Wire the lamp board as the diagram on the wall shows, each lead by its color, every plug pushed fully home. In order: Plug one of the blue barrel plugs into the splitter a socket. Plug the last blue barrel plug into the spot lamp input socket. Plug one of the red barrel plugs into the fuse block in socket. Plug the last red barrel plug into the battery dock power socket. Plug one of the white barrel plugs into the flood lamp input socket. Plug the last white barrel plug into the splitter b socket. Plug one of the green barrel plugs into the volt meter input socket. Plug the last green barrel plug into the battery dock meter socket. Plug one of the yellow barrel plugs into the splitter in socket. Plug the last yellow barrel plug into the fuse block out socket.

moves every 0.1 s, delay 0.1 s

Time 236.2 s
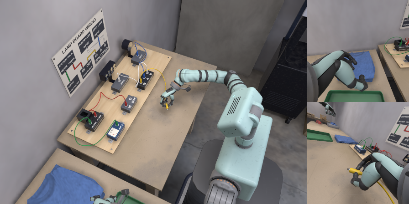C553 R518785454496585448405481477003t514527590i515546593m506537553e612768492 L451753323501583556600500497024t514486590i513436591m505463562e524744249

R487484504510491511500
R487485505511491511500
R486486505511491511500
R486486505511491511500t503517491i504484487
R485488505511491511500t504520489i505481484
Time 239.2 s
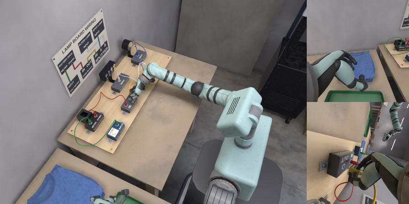C553 R464783473421561502496499400003t516527591i516546592m506538552e565770473 L451753323501583556600500497024t514486590i513436591m505463562e524744249

hold
hold
R501501499501499500500
R500504498502499499500
R500505498501500499500
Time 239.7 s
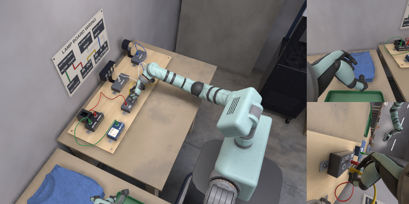C553 R464783473421561502497500400003t515526591i516546592m506538551e565770473 L451753323501583556600500497024t514486590i513436591m505463562e524744249

R501505499
R502505500
R502503500
hold
R501500501t503518491i505482485m500500501
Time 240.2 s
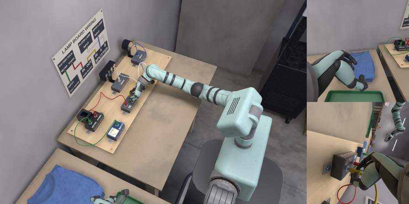C553 R464786472421562503497501400003t515526590i516546592m506538551e565771472 L451753323501583556600500497024t514486590i513436591m505463562e524744249

Rt503521488i505480482
Rt504524485i506478479
Rt505527482i507476475
R501501501t506529479i508474472
R501502502i508474471
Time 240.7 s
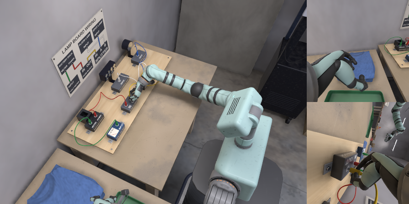C553 R464787472421562503497501400003t514527590i516546592m506538552e565771472 L451753323502583556600500497024t514486590i513436591m505463562e524744249

R501504503t505529478
R501506503
R501508504
R501510504
R501513505t506527480i508472470
